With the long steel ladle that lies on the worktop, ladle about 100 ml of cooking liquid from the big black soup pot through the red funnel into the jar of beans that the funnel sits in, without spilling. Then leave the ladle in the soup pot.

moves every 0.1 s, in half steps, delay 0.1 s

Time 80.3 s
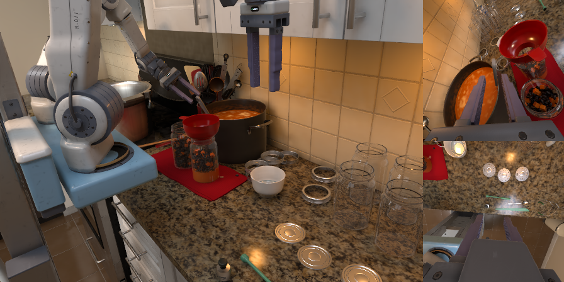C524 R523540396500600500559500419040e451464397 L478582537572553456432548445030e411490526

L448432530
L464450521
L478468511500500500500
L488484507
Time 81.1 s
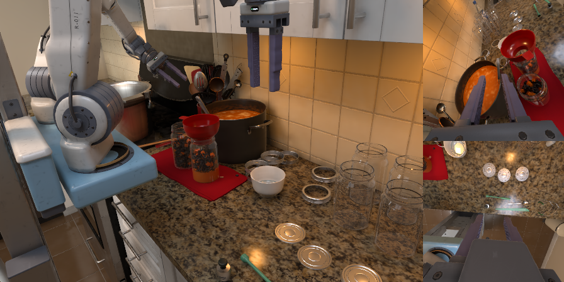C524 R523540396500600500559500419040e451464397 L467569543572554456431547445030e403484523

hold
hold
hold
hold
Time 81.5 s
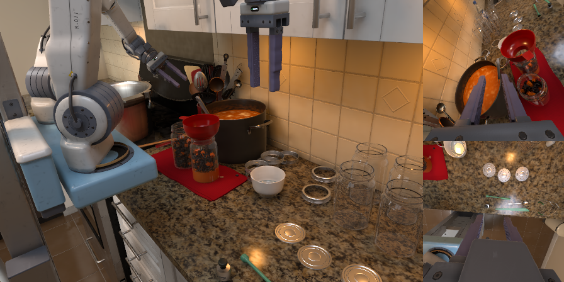C524 R523540396500600500559500419040e451464397 L467569543572554456431547445030e403484523

hold
hold
hold
hold
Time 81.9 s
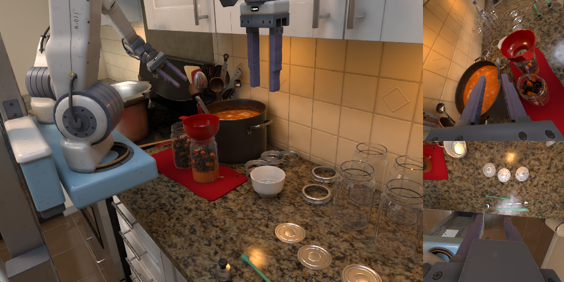C524 R523540396500600500559500419040e451464397 L468569543572554456431547445030e403484523

hold
hold
hold
hold
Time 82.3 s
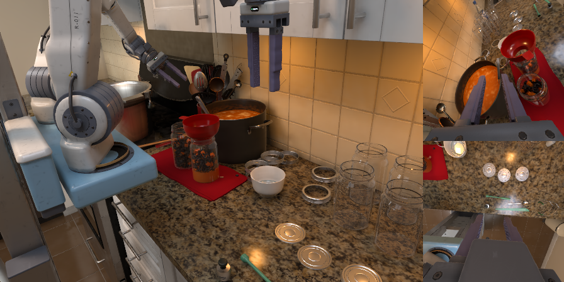C524 R523540396500600500559500419040e451464397 L468569543572554456431547445030e403484523

done
